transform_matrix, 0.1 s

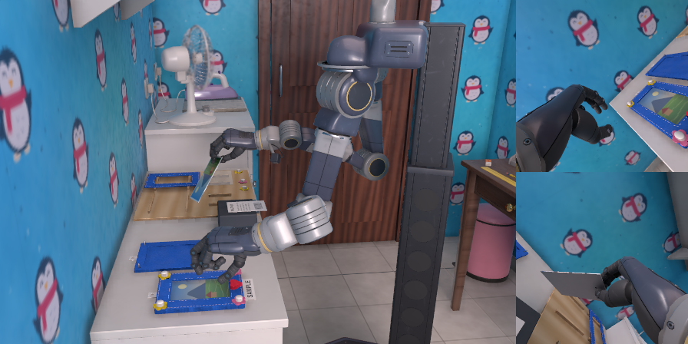R 491 2 200, 71 -3 -70, 63 47 62, 0, tips 15 41 124, 24 53 125, 7 53 125, -10 43 56, -22 42 51. L 279 520 143, 42 4 -91, -90 -8 -42, 30, tips 15 -24 124, 24 -69 125, 6 -70 126, -10 -40 67, -21 -39 60. Base. Camera -74 1279 640, 30 -90 -33, -95 -32 0
right matrix: -0.304 0.631 0.713 0.491 0.885 0.465 -0.034 0.002 -0.353 0.621 -0.700 0.200; gripper: 0.000; thumb: 0.015 0.041 0.124; index: 0.024 0.053 0.125; middle: 0.007 0.053 0.125; ring: -0.010 0.043 0.056; little: -0.022 0.042 0.051
left matrix: 0.088 -0.902 0.423 0.279 -0.996 -0.079 0.038 0.520 -0.001 -0.425 -0.905 0.143; gripper: 0.030; thumb: 0.015 -0.024 0.124; index: 0.024 -0.069 0.125; middle: 0.006 -0.070 0.126; ring: -0.010 -0.040 0.067; little: -0.021 -0.039 0.060
base: 0.000 0.000 0.000

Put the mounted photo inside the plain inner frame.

right matrix: -0.253 0.656 0.711 0.494 0.887 0.450 -0.099 0.051 -0.386 0.606 -0.696 0.199; thumb: 0.015 0.052 0.120; index: 0.022 0.047 0.122; middle: 0.006 0.047 0.122; ring: -0.010 0.044 0.056; little: -0.021 0.042 0.051
left ring: -0.010 -0.041 0.067; little: -0.021 -0.039 0.059
